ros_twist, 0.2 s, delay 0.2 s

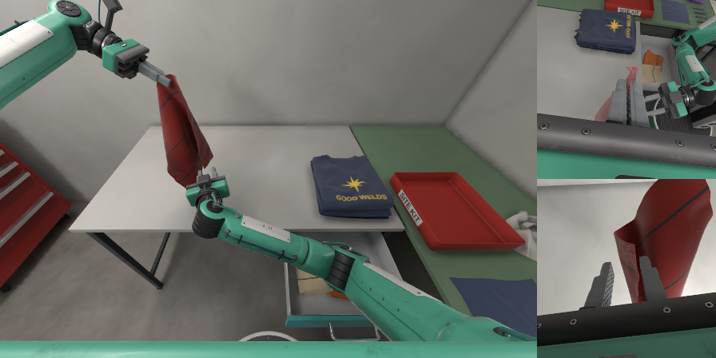R 601 200 1030, 95 27 -16, -29 95 -9, 32. L 690 272 1282, -7 -84 -54, -100 8 0, 2. Base. Head 0 45. Camera 138 2 1469, 70 0 -71, 0 -100 0

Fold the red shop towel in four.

right_twist: {linear: {x: 0.004, y: 0.018, z: 0.005}, angular: {x: 0.01, y: -0.05, z: -0.23}}
right_gripper: {position: 0.032}
left_twist: {linear: {x: 0.000, y: 0.002, z: 0.000}, angular: {x: 0.00, y: 0.00, z: 0.00}}
left_gripper: {position: 0.002}
cmd_vel: {linear: {x: 0.000, y: 0.000}, angular: {z: 0.00}}
head: {pan: 0.00, tilt: 0.00}
